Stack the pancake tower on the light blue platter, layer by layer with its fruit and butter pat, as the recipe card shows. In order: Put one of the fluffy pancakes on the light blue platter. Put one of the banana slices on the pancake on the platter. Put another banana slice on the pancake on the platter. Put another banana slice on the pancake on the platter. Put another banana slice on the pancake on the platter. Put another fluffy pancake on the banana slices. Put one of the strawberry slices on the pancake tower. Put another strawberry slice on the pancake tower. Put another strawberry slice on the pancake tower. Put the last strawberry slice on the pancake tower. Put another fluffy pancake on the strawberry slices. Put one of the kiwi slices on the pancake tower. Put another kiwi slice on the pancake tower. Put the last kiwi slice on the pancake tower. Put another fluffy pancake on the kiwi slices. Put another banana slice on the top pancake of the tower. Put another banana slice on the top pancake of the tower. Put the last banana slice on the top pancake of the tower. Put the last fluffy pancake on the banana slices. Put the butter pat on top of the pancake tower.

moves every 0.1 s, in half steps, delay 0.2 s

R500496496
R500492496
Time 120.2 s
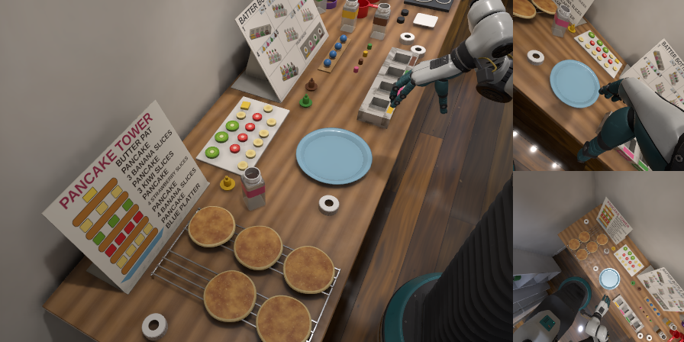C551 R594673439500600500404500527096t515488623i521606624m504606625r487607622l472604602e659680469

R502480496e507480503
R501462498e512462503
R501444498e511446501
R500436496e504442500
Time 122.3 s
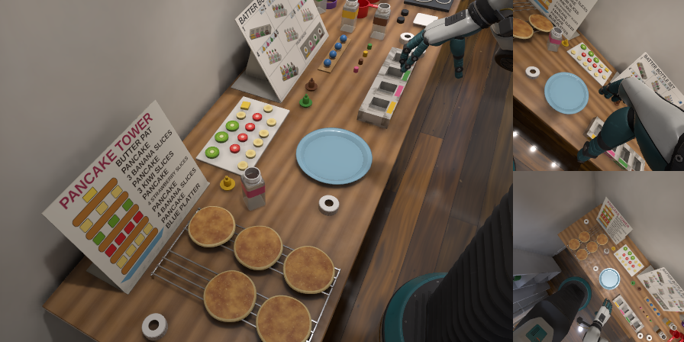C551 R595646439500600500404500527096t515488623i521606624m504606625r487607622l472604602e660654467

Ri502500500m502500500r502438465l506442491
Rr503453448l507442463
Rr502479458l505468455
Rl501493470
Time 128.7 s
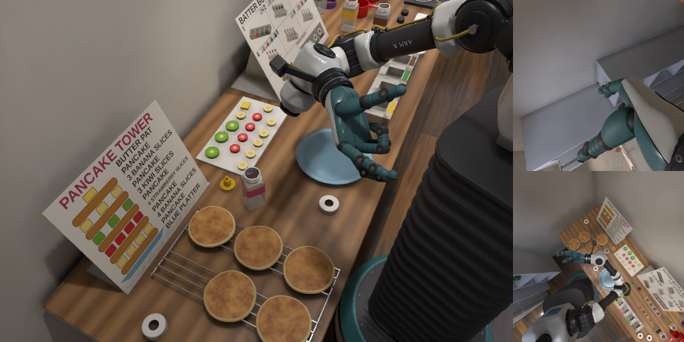C551 R541602351547439436497571429096t515488623i523606624m506606625r490540566l478539560e553651462

R394496513496508365500
R394518513497506368500
R394540513496504365500
R403562513496504369500
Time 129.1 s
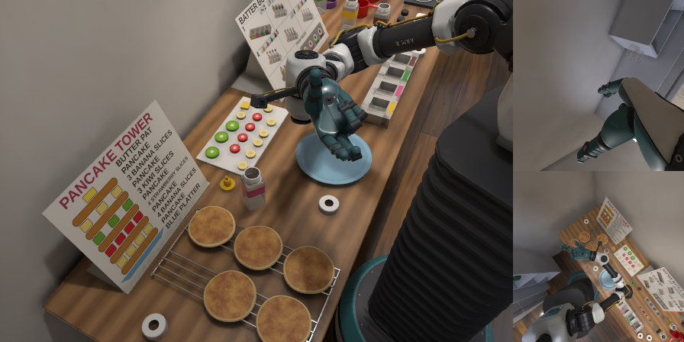C551 R519600355479426436549549428096t515488623i523606624m506606625r490540566l478539560e556650466

R412580513495504371500
R423594512496504374500
R439602511496504378500
R455608512496504383500
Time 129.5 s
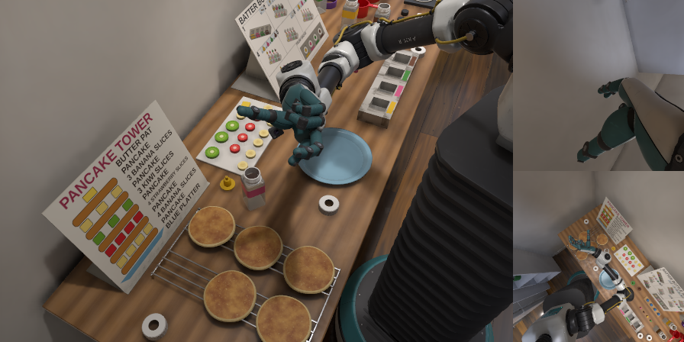C551 R499615358429466438567496426096t515488623i523606624m506606625r490540566l478539560e559649470

R470612512495506389500
R481612511496508396500
R493608510496508401500
R505602509497508408500
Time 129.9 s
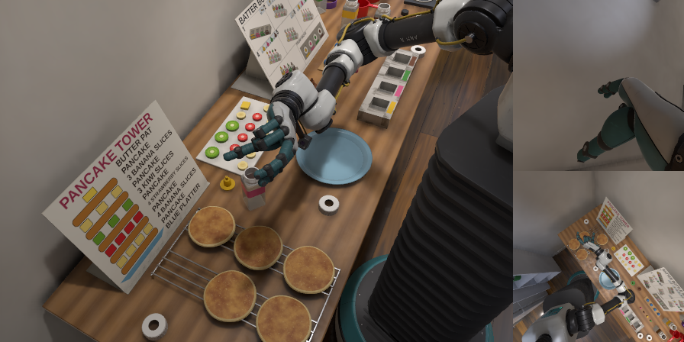C551 R491639361423522441544451425096t515488623i523606624m506606625r490540566l478539560e562649472

R513594511499508415500
R519588511500508422500
R522576510500508431500
R524566509500508440500
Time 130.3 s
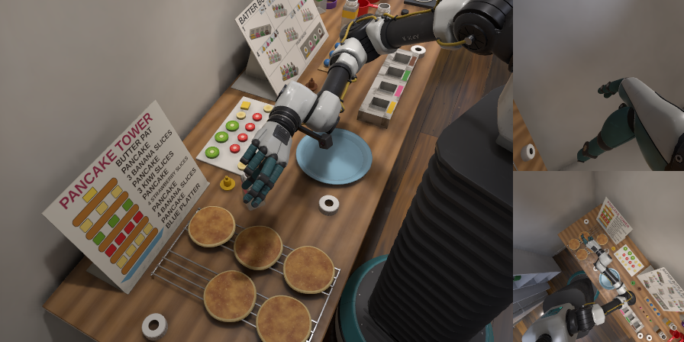C551 R494659364444561443506435424096t515488623i523606624m506606625r490540566l478539560e564648474

R525554508501508447500
R523546507502508454500
R522536506502506463500
R518528504500504471500
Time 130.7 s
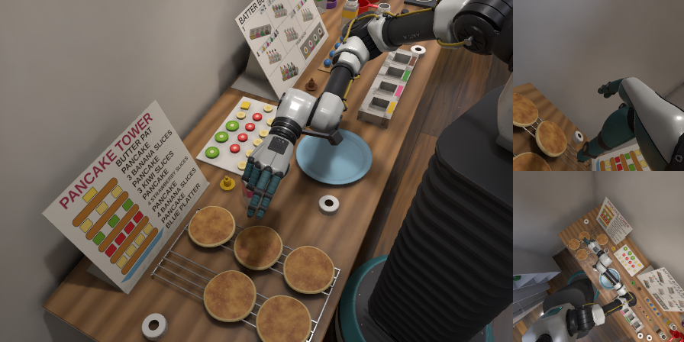C551 R499671366465576446481437424096t515488623i523606624m506606625r490540566l478539560e565648475

R513516502500502482500
R507508499501502489500
hold
hold
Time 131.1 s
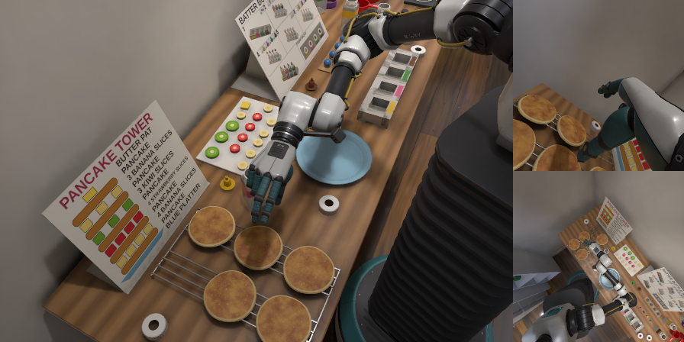C551 R502676367477582447468442425096t515488623i523606624m506606625r490540566l478539560e566647476

R502498496
hold
Rt500502501i500497501m500498500
R487492496500498500500t500512501i500485501m500488500
R468484493t500511501
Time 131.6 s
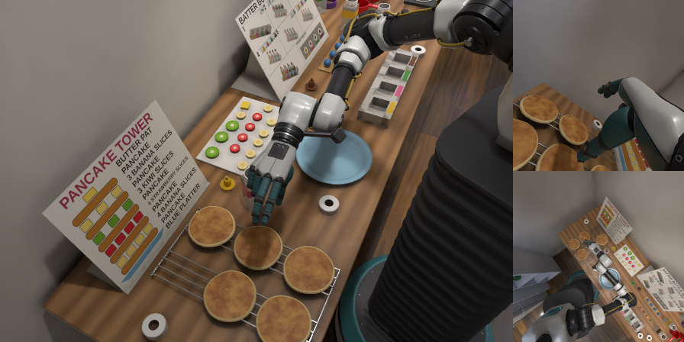C551 R502676367478582447468443425096t515488623i523605624m506606625r490540566l478539560e566647476

R442482492502496501500t500513501i501489500m500488500
R423488490502494501500t500512500i501490500m500488500
R410498488502492501500t500512500i500489500m500488500
R406508488500490500500t500511500i500490500m500488500
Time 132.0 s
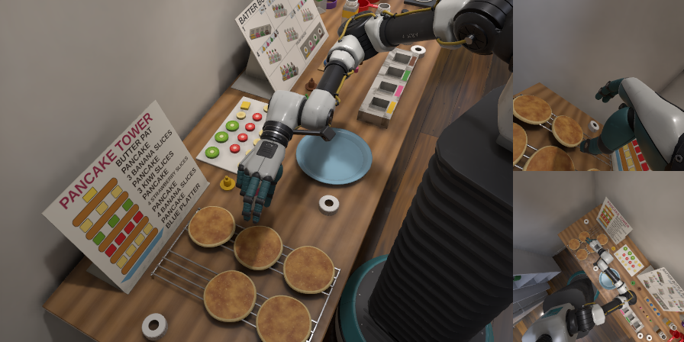C551 R493674366479582447470443424070t515504625i524588626m506590625r490540566l478539560e560647472

R416524495500490500500t500505500i500499500m500498500r500500499l501500499
R425542504499492502500t501516498i499494499m500493498r500500497l501500498
R444562515499494502500t500501500i500497500m500498500r500500499l501500500
R460574528499494502500t500512498i499491499m500490499r500500499l500500499
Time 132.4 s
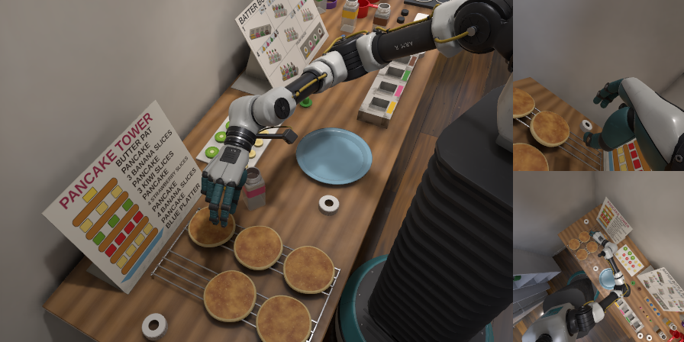C551 R476679365482582446474443422049t515516624i524580625m506581625r490540565l479539559e553654458

R475574543502494501500t499495500i500502500m500500501r500500501l500500501
R482566560502494501500r500500501
R490554577502492501500t500493501
R493540588500492500500m500502500
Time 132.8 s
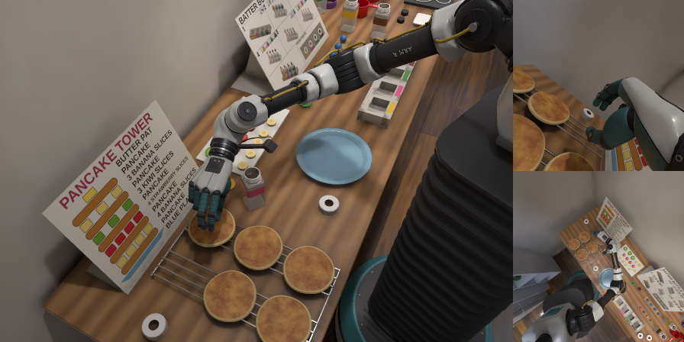C551 R470693372484582445478443421043t515518624i523577625m506577625r490540566l479539559e551656453

R499530590500492500500
R501530587500492500500
R501534572502492501500
R502538547
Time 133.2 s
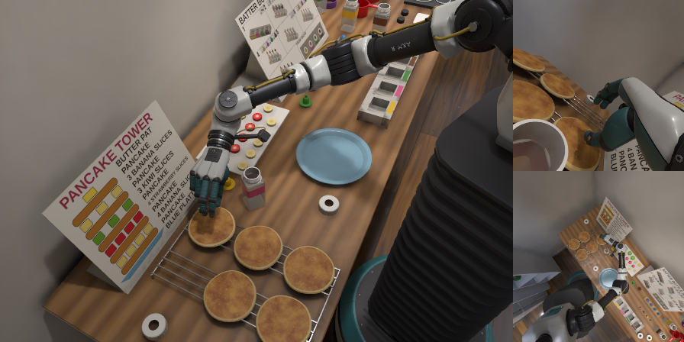C551 R468701389487582444482442420048t515515624i523578625m506578625r490540566l479539560e549651457

R501528525
R503514508
hold
hold
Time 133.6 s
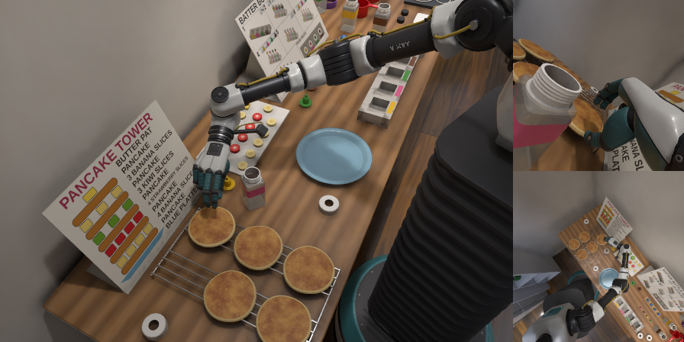C551 R468707396488582444484443420048t515515624i523578625m506578625r490540566l479539560e548651455

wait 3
R505494498
hold
R505494498
hold
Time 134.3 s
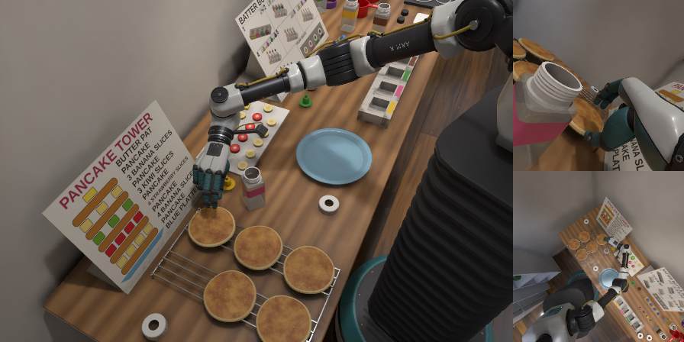C551 R468706396488582444484443420048t515515624i523578625m506578625r490540566l479539560e548651455

hold
hold
R501512494498500499500
R498530490
R498542486
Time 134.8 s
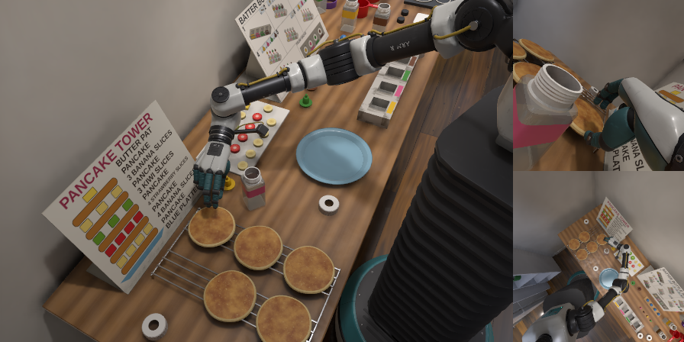C551 R468706396488582444484443420048t515515624i523578625m506578625r490540566l479539560e548651455

R498540486
R499530484
R500518482
R500506478
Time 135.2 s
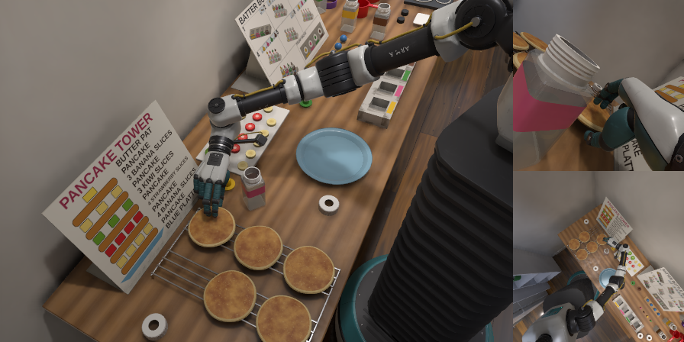C551 R467715393488581443483442420048t515515624i523578625m506578625r490540566l479539560e545654445

R500498478
R500494482
hold
hold
